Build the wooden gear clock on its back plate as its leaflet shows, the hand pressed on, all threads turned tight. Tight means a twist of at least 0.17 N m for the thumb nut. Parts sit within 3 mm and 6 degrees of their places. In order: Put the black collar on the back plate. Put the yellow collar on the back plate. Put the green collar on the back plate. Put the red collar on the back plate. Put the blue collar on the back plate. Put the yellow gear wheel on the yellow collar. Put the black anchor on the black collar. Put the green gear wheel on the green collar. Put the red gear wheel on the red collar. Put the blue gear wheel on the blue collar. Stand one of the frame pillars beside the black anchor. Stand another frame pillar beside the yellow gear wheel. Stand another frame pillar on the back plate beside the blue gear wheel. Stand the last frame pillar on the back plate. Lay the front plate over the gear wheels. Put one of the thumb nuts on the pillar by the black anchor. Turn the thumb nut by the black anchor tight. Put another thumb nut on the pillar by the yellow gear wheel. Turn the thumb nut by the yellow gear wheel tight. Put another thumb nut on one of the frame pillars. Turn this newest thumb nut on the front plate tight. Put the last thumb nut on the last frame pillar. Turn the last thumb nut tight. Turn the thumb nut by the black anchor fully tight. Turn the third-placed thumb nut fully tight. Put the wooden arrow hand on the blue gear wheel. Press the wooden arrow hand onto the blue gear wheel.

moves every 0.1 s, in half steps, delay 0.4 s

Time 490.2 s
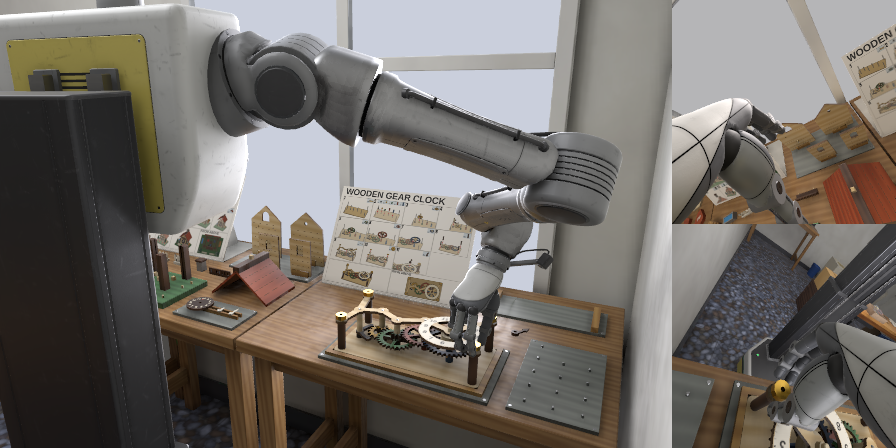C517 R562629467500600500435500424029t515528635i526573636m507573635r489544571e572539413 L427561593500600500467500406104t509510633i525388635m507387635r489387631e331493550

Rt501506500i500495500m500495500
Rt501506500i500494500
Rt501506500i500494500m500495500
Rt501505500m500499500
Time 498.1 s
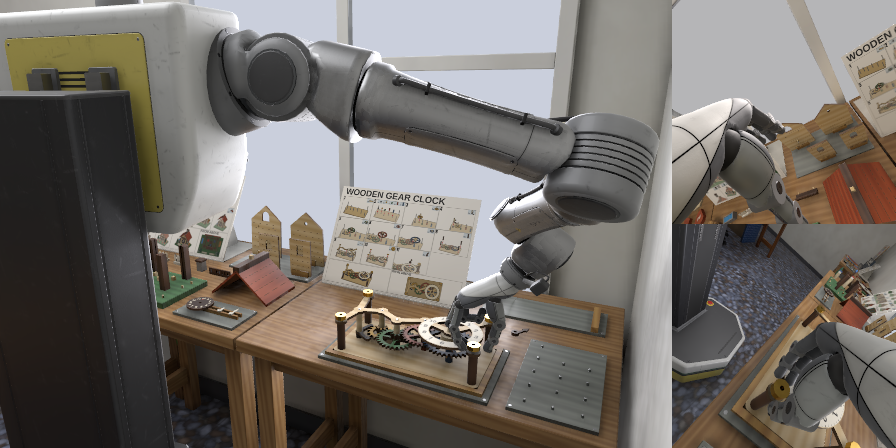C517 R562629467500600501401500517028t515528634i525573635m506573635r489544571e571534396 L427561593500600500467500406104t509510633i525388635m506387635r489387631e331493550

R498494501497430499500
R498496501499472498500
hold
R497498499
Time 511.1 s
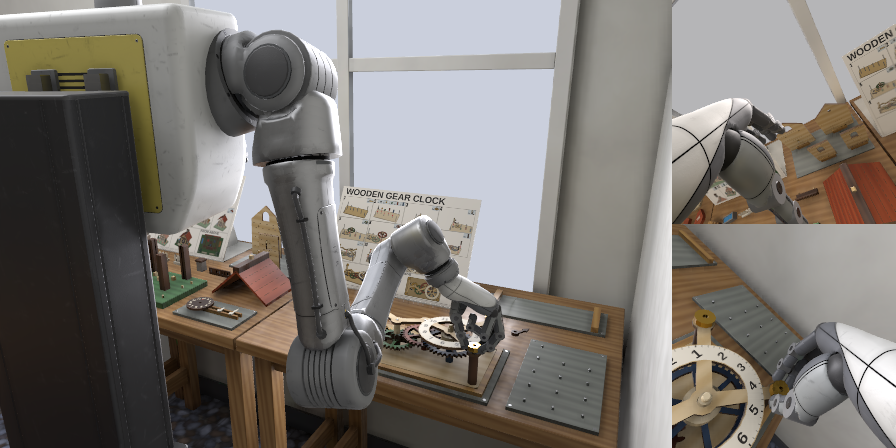C517 R561629468500600502588501452015t516535634i526567635m507567635r489547560e492600407 L426561593500600500467500406104t509510633i525388635m507387635r489387631e331493550

Rt502521493
Rt501519493i498490497m500491496
Rt501519493
Rt501519493
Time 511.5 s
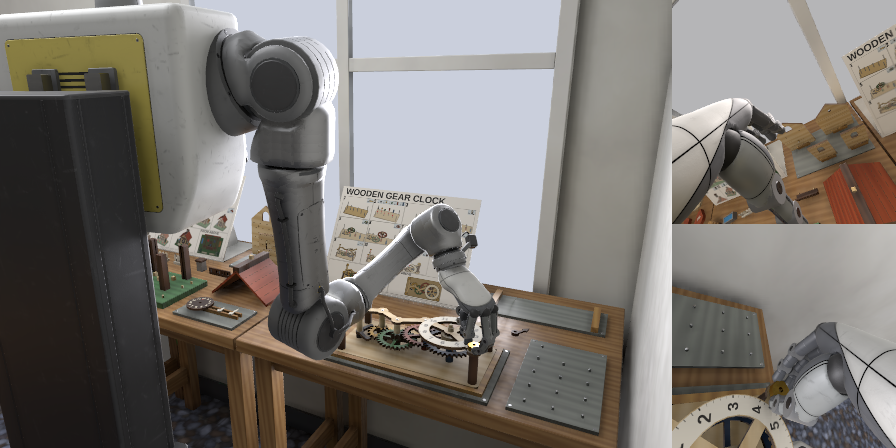C517 R561629468500600501537501407015t516536634i526568635m507567636r489547560e483599441 L426561593500600500467500406104t509510633i525388635m506387635r489387631e331493550

Rt501520493
Rt501519493
R501498497t501519493
Rt501519493
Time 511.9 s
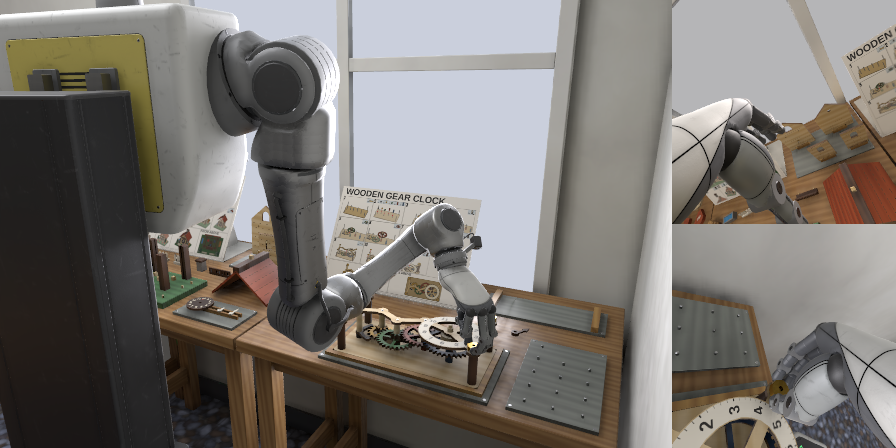C517 R561629468500600500536500407015t516536634i526567635m507567635r489547560e483599442 L427561593500600500467500406104t509510633i525388635m506387635r489387631e331493550

Rt501519493
Rt501520493
Rt501517494i498492497m500492497
Rt500507498i499497499m500497499
Rt500499500i500501500m500501500
hold
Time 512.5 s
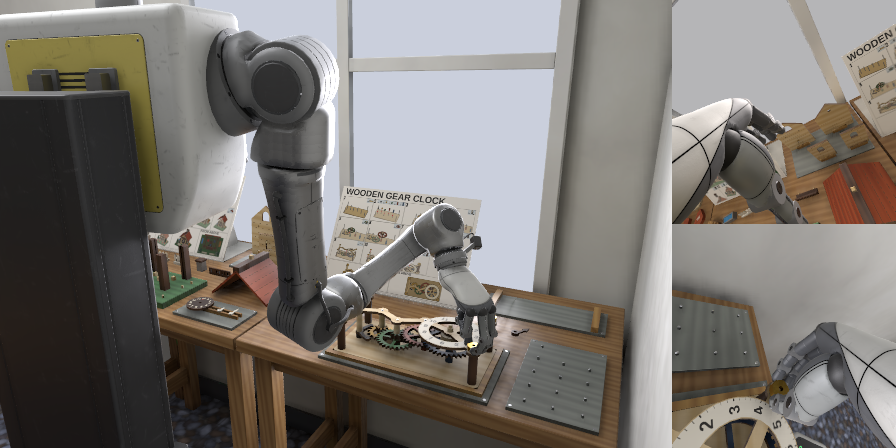C517 R561629468500600500535500407019t516534634i526569635m507569636r489547560e483599442 L426561593500600500467500406104t509510633i525388635m507387635r489387631e331493550

Ri500501500m500501500
Rt500500499i500501500m500501500
Rt500498500i500502500m500502500
Rt499494500i500506500m500505500r500499502
Rt499494500i500505500m500505499r500497506
Rt499496500i499502500m500503499r500497507
Rr500498507
R499498498500488500500m500499500r500499505
R499498498500470500500r500500504e506508456
R501498497500438500500e520516398
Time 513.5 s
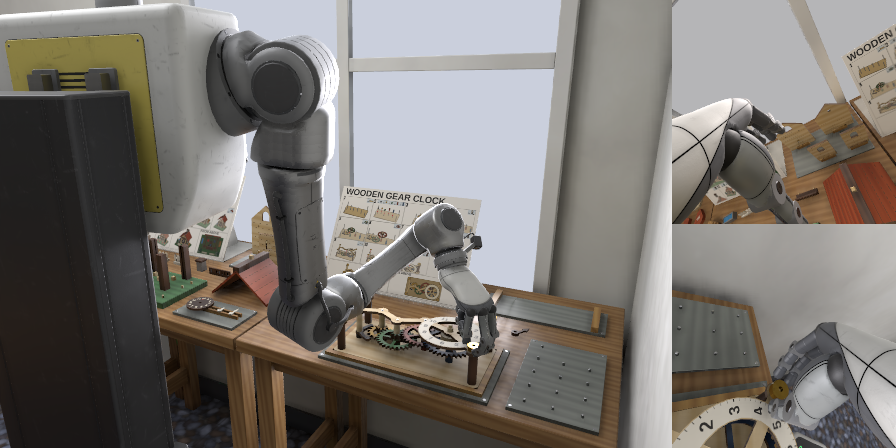C517 R561629468500600500536500407030t515528634i526574635m507574635r489544565e483599442 L427561593500600500467500406104t509510633i525388635m506387635r489387631e331493550

R500500494500408500500e522514361
R499500492501390502500
R500498494503386501500e531488340
R501498497503384501500e563468322
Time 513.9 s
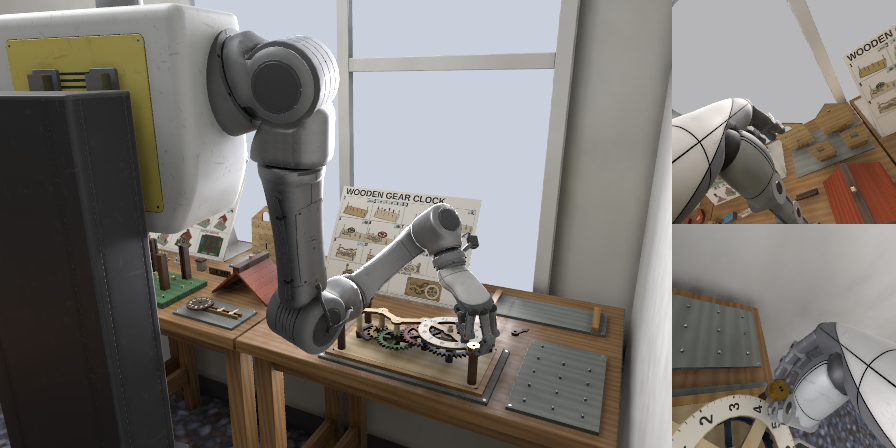C517 R561629468500600500548500412029t515528634i525573635m507573635r489543571e485601432 L427561593500600500467500406104t509510633i525388635m506387635r489387631e331493550

R499500498503384501500e579450324
R498502496503384501500
R498500496503384501500e593418355
R498498496503384501500
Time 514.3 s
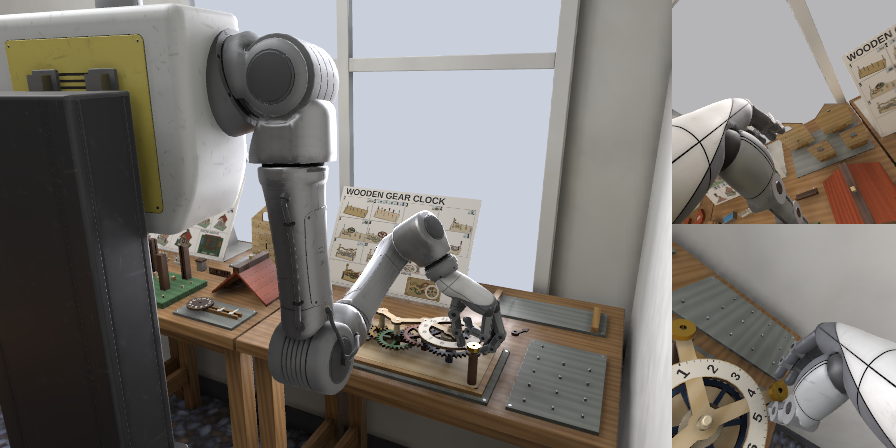C517 R561629467500600499595500469029t515528634i525573635m507573635r489544571e492599399 L426561593500600500467500406104t509510633i525388635m506387635r489387631e331493550

R500496496503386503500
R501498497503386503500e658348421
R502496499503384503500
R501496497503388503500
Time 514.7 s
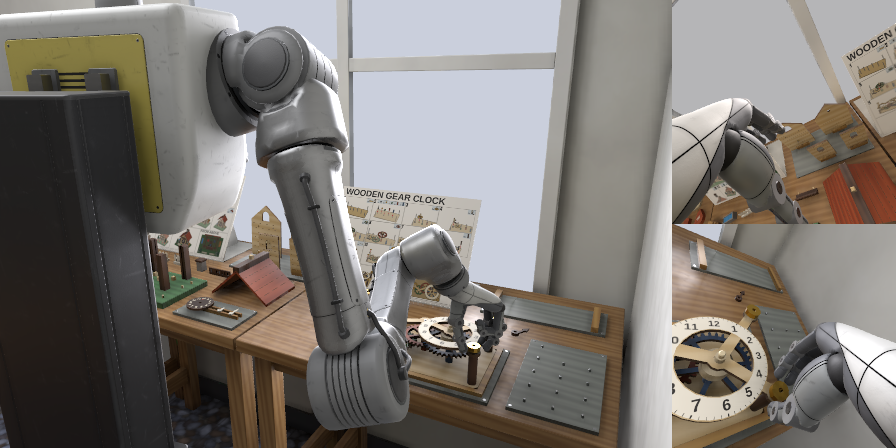C517 R561629467500600498588500548029t515528634i525573635m507573635r489544571e511583370 L427561593500600500467500406104t509510633i525388635m506387635r489387631e331493550

R501496497502396504500e666318550
R502496499502408504500e635344580
R500496500501424502500
R505496496500436500500e584392604
